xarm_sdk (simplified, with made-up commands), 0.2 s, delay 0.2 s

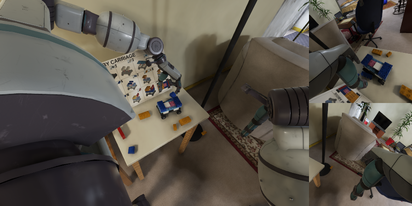R 597 73 999, 0 0 -100, 100 0 0, 119, tips 21 -14 152, 30 130 154, 6 130 155. L 494 479 863, -16 -9 -98, -74 67 6, 47, tips 21 -12 153, 21 -104 155, 8 -55 93. Base. Head 58 53. Camera 142 63 1457, 31 51 -80, 85 -52 0
right.set_servo_cartesian([596.6, 73.4, 999.5, -180.0, 0.0, 90.0])
right.set_gripper_position(850)
right.move_thumb(21.3, -13.5, 151.9)
right.move_index(30.0, 129.6, 153.6)
right.move_middle(5.7, 130.3, 154.5)
left.set_servo_cartesian([493.6, 478.6, 863.5, 176.7, -10.1, -131.7])
left.set_gripper_position(337)
left.move_thumb(21.1, -11.8, 153.2)
left.move_index(21.1, -104.1, 154.7)
left.move_middle(8.4, -54.6, 92.6)
base.move(0.0, 0.0, 0.0)
head.move(58.5, 53.3)

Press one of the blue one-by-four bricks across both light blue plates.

right.move_index(30.0, 129.5, 153.6)
right.move_middle(5.7, 130.2, 154.5)
left.set_servo_cartesian([495.6, 481.6, 841.5, 178.4, -13.0, -116.1])
left.set_gripper_position(340)
left.move_thumb(20.7, -11.3, 153.2)
left.move_index(21.0, -104.4, 154.7)
left.move_middle(8.4, -54.6, 92.8)
base.move(0.1, -0.1, 0.0)
